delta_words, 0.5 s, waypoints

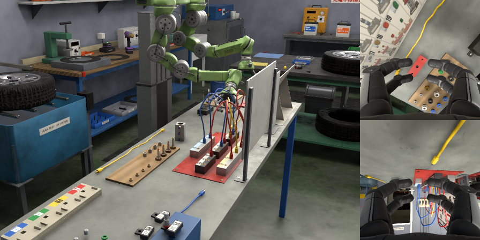R 248 637 1940, -26 59 -76, 95 2 -31, 27, tips 18 -21 130, 18 21 131, -18 22 131, -18 -22 131. L 413 575 2273, 2 98 -17, -99 0 -11, 27, tips 18 22 130, 18 -22 130, -18 -22 130, -18 22 130. Base. Camera 720, 0 34 94, 100 -1 0

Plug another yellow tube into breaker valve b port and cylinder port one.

R right 22 down 20 near 55 tipaway 2 cw 8 tipright 1 close 1t500500500i500500500m500500500r500500500 L right 1 tipaway 0 close 1t500501500i500500500m500500500r500500500 B500500500
